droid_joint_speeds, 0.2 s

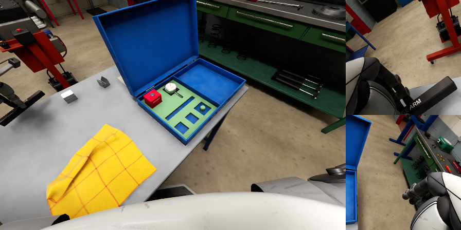R joints 11 114 22 86 -70 86 -172, 467 -485 1219, 0 0 -100, 100 0 0, 104, tips 9 -10 133, 25 112 135, 7 113 135, -11 113 131. L joints 109 97 -119 107 -112 72 -84, 531 533 887, 0 0 -100, -48 -88 0, 10, tips 16 -35 134, 26 -61 135, 6 -61 135, -11 -47 60. Torso joints 581. Base. Head -8 54. Camera 126 -9 1270, 58 -8 -81, -14 -99 0

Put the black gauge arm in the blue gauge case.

[-0.01, 0.00, 0.00, 0.00, 0.00, -0.01, 0.00, 0.00, 0.000, 0.000, 0.000, 0.000, 0.000, 0.000, 0.000, 0.000, 0.000, 0.000, 0.000, 0.000, 0.18, 0.03, 0.17, 0.40, 0.06, 0.37, 0.15, 1.00, 0.000, 0.000, 0.000, 0.000, 0.000, 0.000, 0.000, 0.000, 0.000, 0.000, 0.000, 0.000, 0.000, 0.000, 0.000, 0.00, 0.00, 0.00]
